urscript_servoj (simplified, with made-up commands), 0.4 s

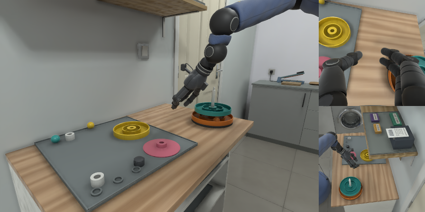R joints 120 38 -117 133 -66 -24 -104, 720 -142 966, 59 6 -80, 22 -97 9, 49, tips 0 -38 177, 15 34 178, -15 34 178. Torso joints 593. Base. Camera 149 389 1167, 78 -57 -27, -59 -81 0
servoj([2.0960, 0.6662, -2.0431, 2.3140, -1.1556, -0.4268, -1.8091])
rq_move(172)
set_thumb([0.000, -0.038, 0.177])
set_index([0.015, 0.034, 0.178])
set_middle([-0.015, 0.034, 0.178])
set_torso([0.593])
set_base([0.000, 0.000, 0.0000])

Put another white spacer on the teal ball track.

servoj([2.0252, 0.5525, -1.9938, 2.1969, -1.0527, -0.4355, -1.9922])
rq_move(183)
set_thumb([0.000, -0.034, 0.176])
set_index([0.015, 0.033, 0.178])
set_middle([-0.015, 0.033, 0.177])
set_base([0.000, 0.000, 0.0003])
